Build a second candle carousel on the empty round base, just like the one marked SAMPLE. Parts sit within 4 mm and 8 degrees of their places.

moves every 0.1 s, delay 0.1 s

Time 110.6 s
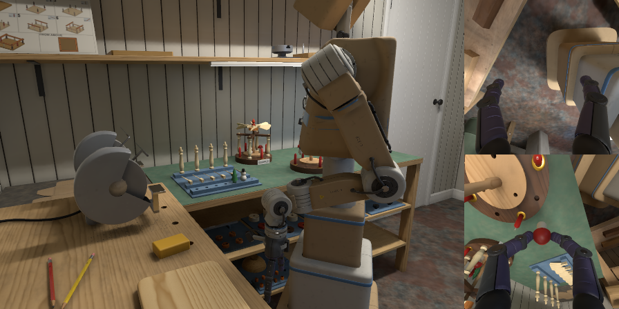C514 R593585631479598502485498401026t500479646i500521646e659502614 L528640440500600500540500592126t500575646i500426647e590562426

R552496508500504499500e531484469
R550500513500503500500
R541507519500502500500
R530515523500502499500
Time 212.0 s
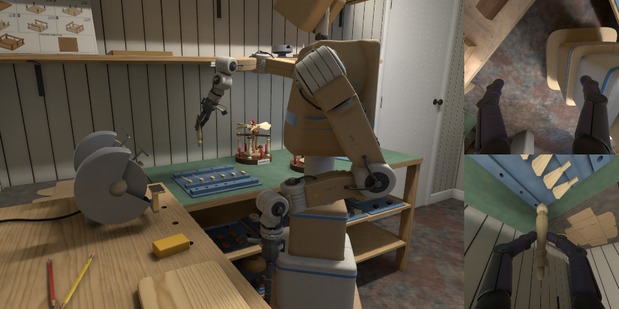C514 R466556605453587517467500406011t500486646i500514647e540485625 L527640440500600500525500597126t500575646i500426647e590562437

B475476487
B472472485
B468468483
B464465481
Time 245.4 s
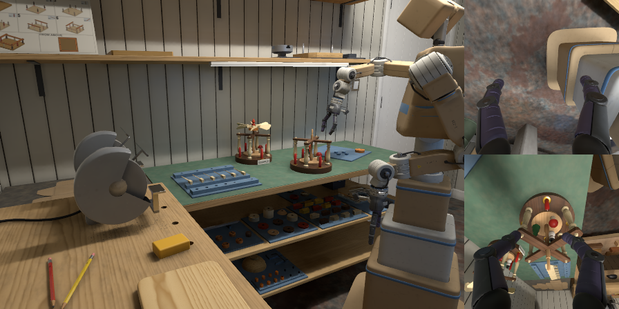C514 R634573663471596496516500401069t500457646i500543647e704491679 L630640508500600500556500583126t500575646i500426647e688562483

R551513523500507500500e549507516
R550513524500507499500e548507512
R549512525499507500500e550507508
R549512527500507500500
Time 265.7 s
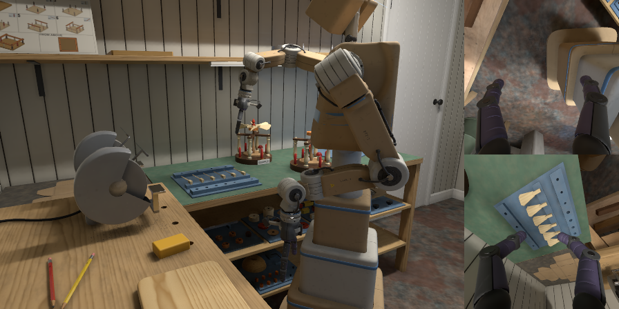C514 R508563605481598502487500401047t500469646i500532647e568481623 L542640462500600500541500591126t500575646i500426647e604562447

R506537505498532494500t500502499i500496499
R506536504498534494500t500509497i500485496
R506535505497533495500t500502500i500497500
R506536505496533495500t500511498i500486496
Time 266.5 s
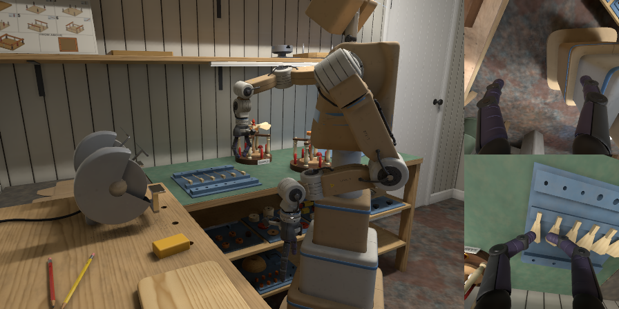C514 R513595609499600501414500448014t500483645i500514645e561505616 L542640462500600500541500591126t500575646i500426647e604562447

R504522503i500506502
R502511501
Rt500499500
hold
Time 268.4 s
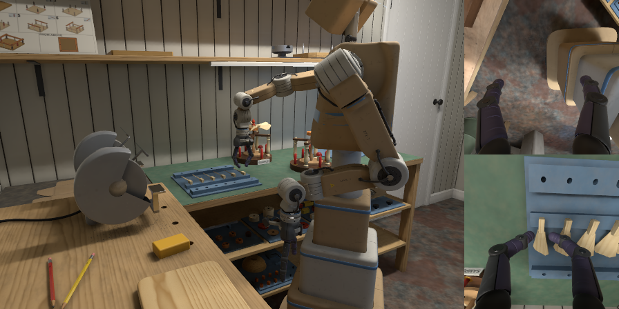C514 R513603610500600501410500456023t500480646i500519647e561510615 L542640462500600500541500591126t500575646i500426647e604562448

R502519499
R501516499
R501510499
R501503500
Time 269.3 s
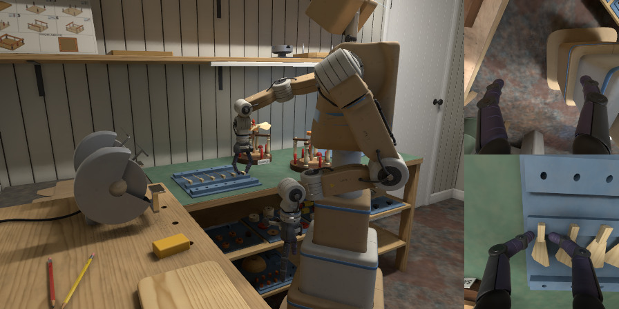C514 R513611610500600500410500456022t500481646i500519647e561515611 L542640462500600500541500591126t500575646i500426647e604562448

R502499500t500505500
Rt500505500i500494500
R502499500t500505500i500494500
Rt500505500i500494500
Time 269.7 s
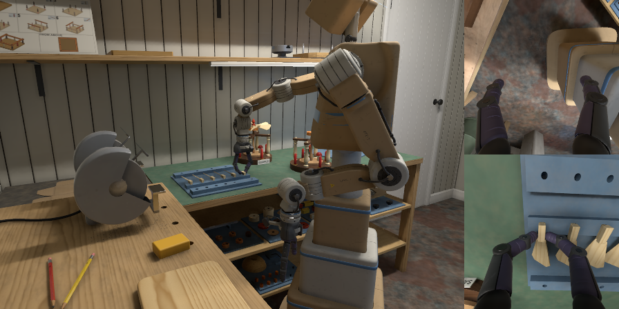C514 R514611610500600500410500456010t500487646i500513647e561515612 L542640462500600500541500591126t500575646i500426647e604562448

R502499500t500505498i500492497
R502495500t500512494i500481491
R502490500t500519489i500471483
R501485500t500521489i500469482
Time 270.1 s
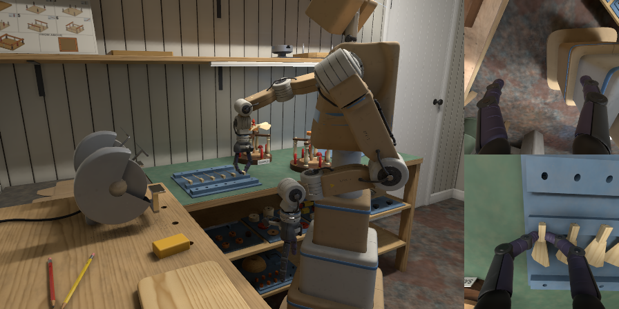C514 R514610610500600500410500456006t500489646i500511647e561514613 L542640462500600500541500591126t500575646i500426647e604562448

R501483499t500521489i500469482
R501482499e499486504
R502482500
R502487500
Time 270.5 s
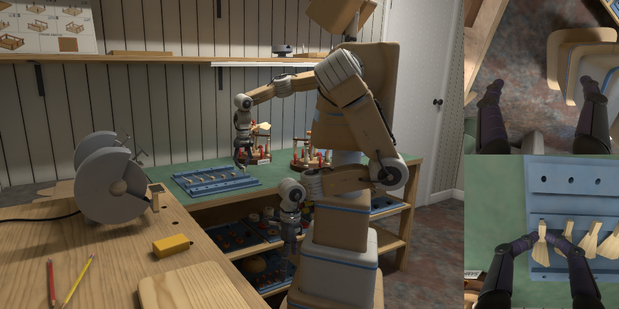C514 R514603610500600500410500456005t500489645i500511647e562509615 L542640462500600500541500591126t500575646i500426647e604562448

hold
hold
hold
R502492499
R503484498
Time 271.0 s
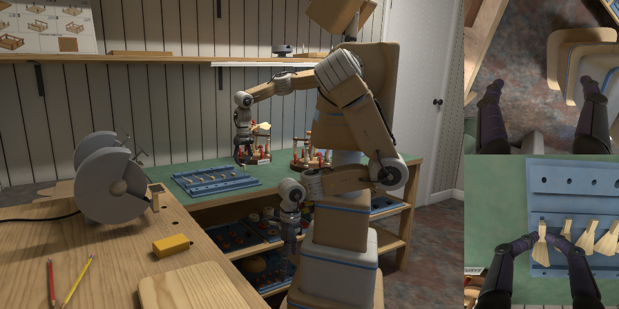C514 R514602610500600500410500456005t500489645i500511647e562508616 L542640462500600500541500591126t500575646i500426647e604562448

R504472499500503500500
R505463499500507500500e504474510
R506457501500511500500e505466510
R508453502500514500500e507460508
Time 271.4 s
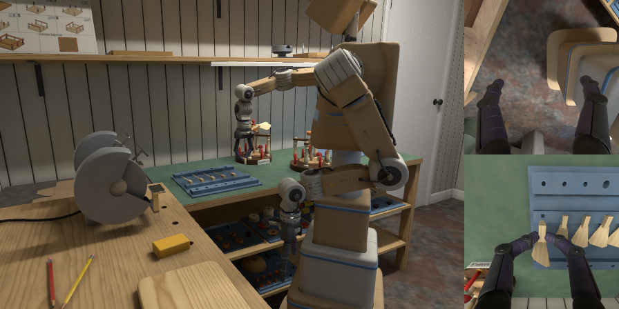C514 R515590610499600500408499462005t500489645i500511647e564498621 L542640462500600500541500591126t500575646i500426647e604562447

R508452505501517500500e509458507
R509452508501517500500e511461506
R509455511500515500500e512466505
R509459514500511500500e512470504
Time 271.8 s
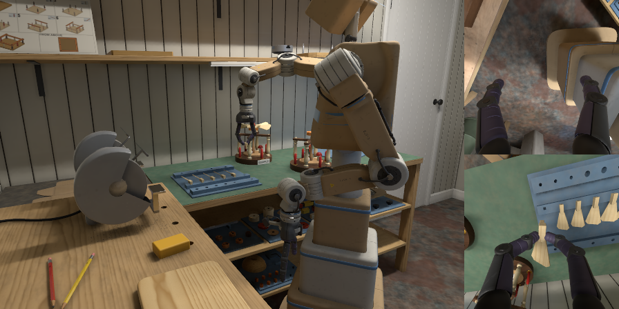C514 R518571613498600501401499483005t500489645i500511647e569482624 L542640462500600500541500591126t500575646i500426647e604562448

R507469514500506499500e510476501
R506478512e507482499
R503489506e503490498
R501495502500500500500
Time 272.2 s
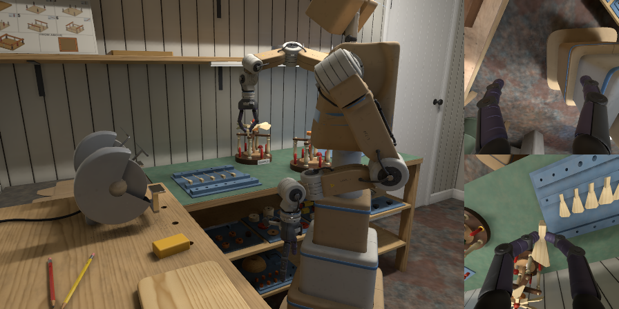C514 R520560618499600501400499491005t500489645i500511647e573474625 L542640462500600500541500591126t500575646i500426647e604562447

R501498499
hold
hold
B501501494
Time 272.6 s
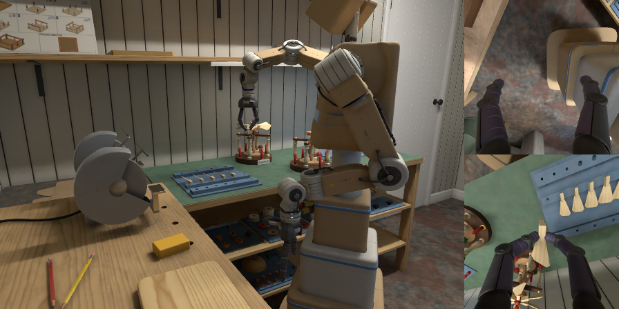C514 R520559618499600501400499491005t500489645i500511647e573473625 L542640462500600500541500591126t500575646i500426647e604562448

B503503483
B505505470
B507507457
B509508446
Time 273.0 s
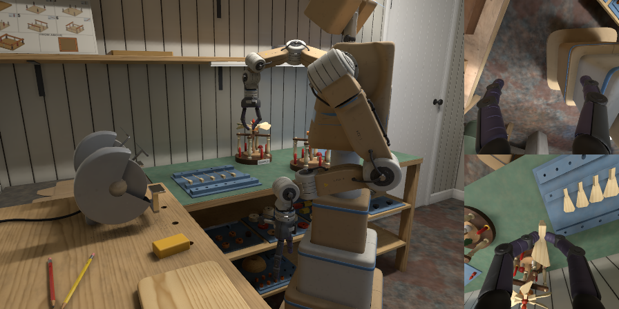C514 R526560623499600501400499499005t500489645i500511647e579473626 L536640466500600500548500588126t500575646i500426647e596562447

B510509436
B512510429
B513511423
R500499499 B513512421
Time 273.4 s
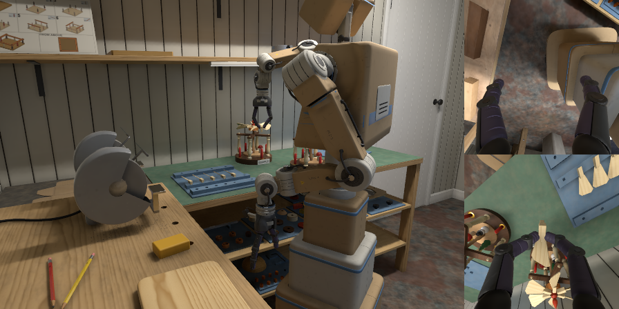C514 R543559635499600501402499519005t500489645i500511647e595473627 L522640478500600500564500577126t500575646i500426647e577562448

B513512419
B513512420
B513511425
B512510430
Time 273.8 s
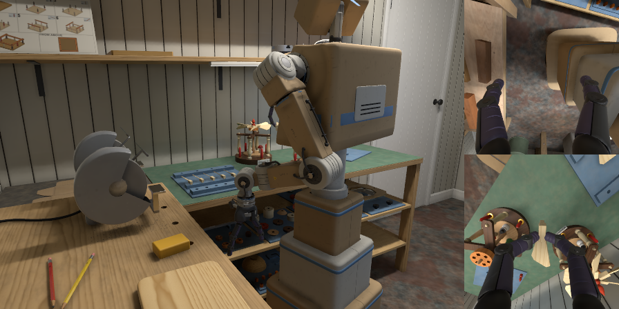C514 R564560643500600502408499540005t500489645i500511647e614473623 L508640495500600500580500560126t500575646i500426647e555562453

B510509436
B508508447
B507507457
B505505471
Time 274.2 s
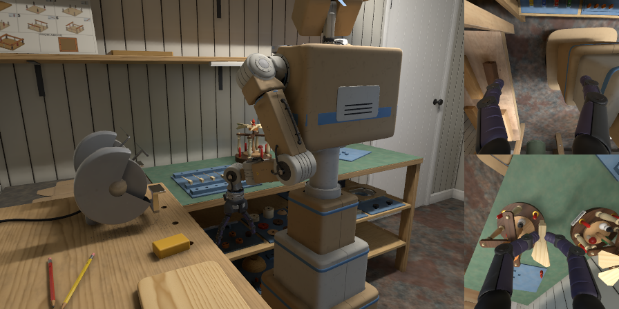C514 R581560646500600502416499554005t500489645i500511647e626473619 L502640508500600500588500547126t500575646i500426647e541562460

B503503484
Rt500520490i500468481
hold
hold
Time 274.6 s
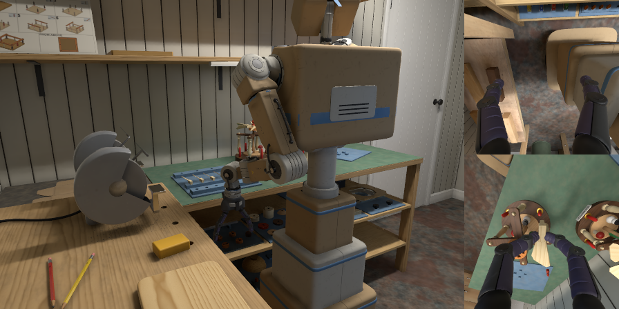C514 R583560646500600502418499557005t500489645i500511646e628473618 L500640511500600500590500544126t500575646i500426647e539562461

R507498501 B500500500
R515498503500501500500
R525496508501508500500
R531495511501516500500
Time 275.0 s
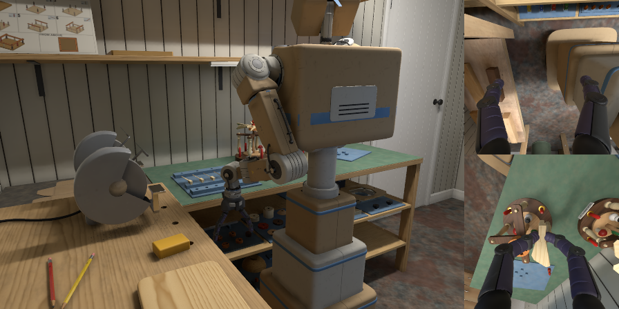C514 R589559648500600502420499560005t500489645i500511646e633473618 L500640511500600500590500544126t500575646i500426647e539562461

R534493512502524500500
R533494510502528499500
R534494509502531499500e520494498
R534495507502530498500e518493497
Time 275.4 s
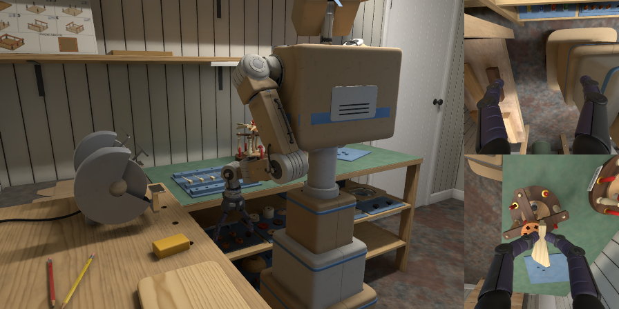C514 R603557653502600504448497585005t500489645i500511646e643473618 L501640511500600500590500544126t500575646i500426647e539562461

R532500504501525498500e519499498
R528506501501518499500e519506500
R520511499501510499500e514508501
R511511498e508508502
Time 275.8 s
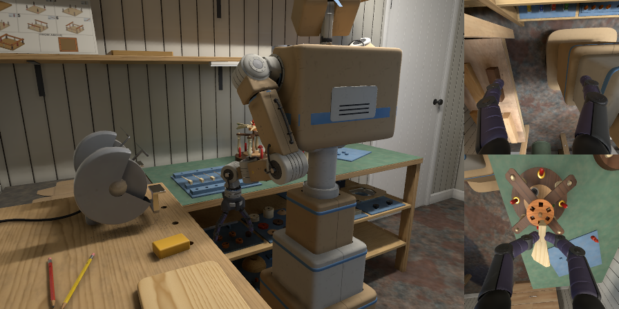C514 R614559654504600505473496596005t500489645i500511646e651474618 L501640511500600500590500544126t500575646i500426647e539562461

R504508498e503504501
hold
hold
hold
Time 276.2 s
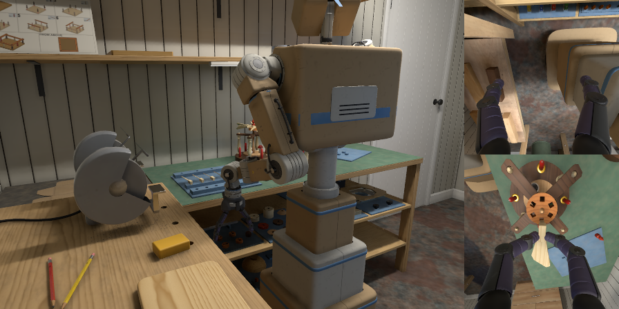C514 R616562654505600505474496596005t500489645i500511646e652475618 L501640511500600500590500544126t500575646i500426647e539562461

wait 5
R500501499500499500500
R500504499499498501500
R500504499
R500502498
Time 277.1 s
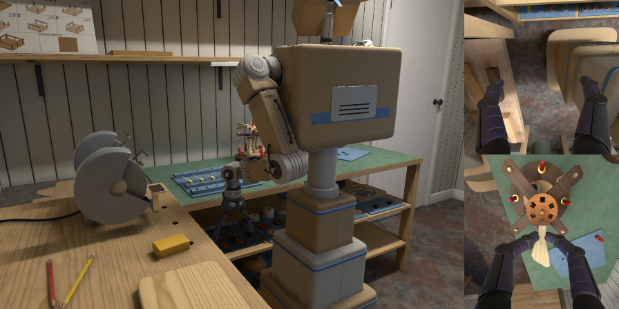C514 R616564654504600504472497596005t500489645i500511646e652476619 L501640511500600500590500544126t500575646i500426647e539562461

R500502498
R500502498
R500502499
R499502499
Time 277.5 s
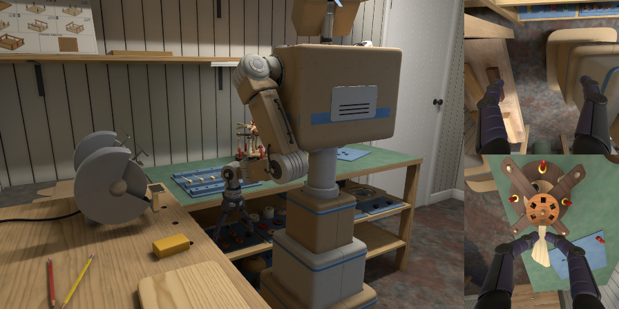C514 R616565654504600504472497596005t500489645i500511646e652476619 L501640511500600500590500544126t500575646i500426647e539562461

hold
hold
R500499498
hold
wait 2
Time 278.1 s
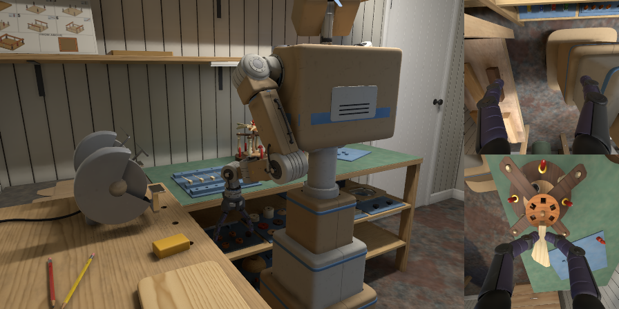C514 R616566654504600504472497596005t500489645i500511646e652477619 L501640511500600500590500544126t500575646i500426647e539562461

hold
R500503499
R500507499
R500505499
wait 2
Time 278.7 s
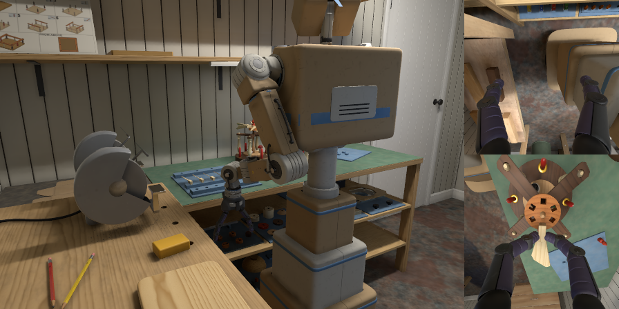C514 R616568654504600504472497596005t500489645i500511646e652478619 L501640511500600500590500544126t500575646i500426647e539562461

Rt500515493i500475486
Rt500505498i500491496
Rt500499500i500501500
Rt500497500i500503500
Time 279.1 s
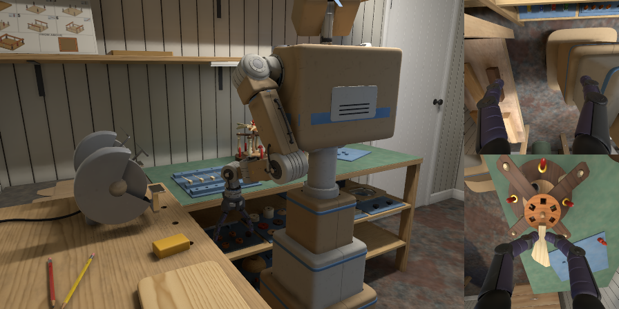C514 R616568654504600504472497596008t500488646i500512647e652478619 L501640511500600500590500544126t500575646i500426647e539562461

Rt500495500i500505500
Rt500492500i500507500
Rt500494500i500506500
Rt500497500
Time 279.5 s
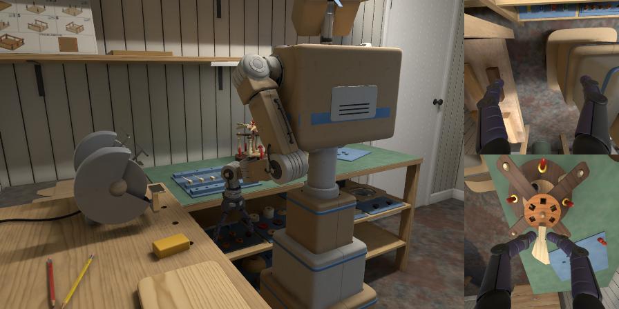C514 R616568654504600504472497596021t500480646i500519647e652478619 L501640511500600500590500544126t500575646i500426647e539562461

Ri500501500
R499494498
R498489498500499500500
R495483498500497500500
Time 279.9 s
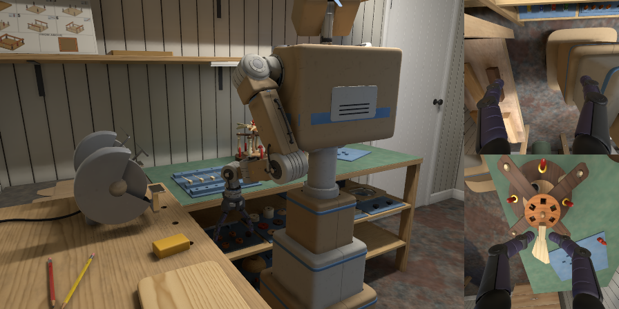C514 R615566654504600504471497596023t500480646i500520647e652477619 L501640511500600500590500544126t500575646i500426647e539562461

R492480498500495500500
R490481497500496500500
R490484497500497500500
R494490497
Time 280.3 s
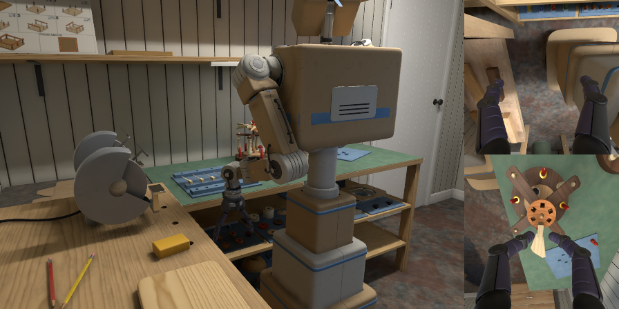C514 R612559653503600504466497594023t500480646i500520647e650474618 L501640511500600500590500544126t500575646i500426647e539562461

hold
hold
R500499499
hold
B499501506
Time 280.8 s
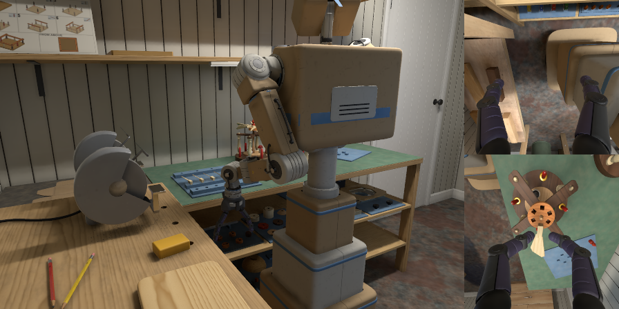C514 R611559653503600504466497594023t500480646i500520647e649473618 L501640511500600500590500544126t500575646i500426647e539562461

B497502517
B495503530
B492503542
B490504553
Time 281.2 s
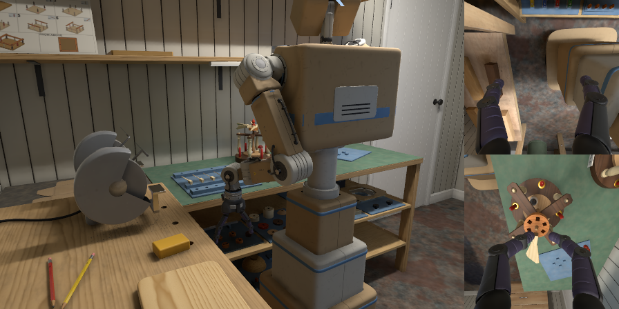C514 R601559653503600504459497591023t500480646i500520647e641473621 L501640503500600500586500551126t500575646i500426647e543562456

B489505564
B488506571
B486507576
B486507580
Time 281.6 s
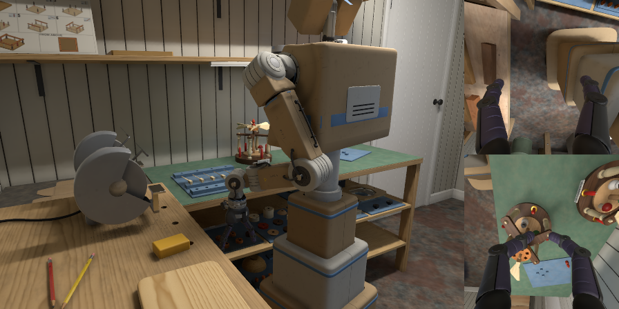C514 R573559649502600505442497581023t500480646i500520647e619473625 L505640482500600500574500567126t500575646i500426647e556562444

B486507581
B486506579
B486506577
B486506573
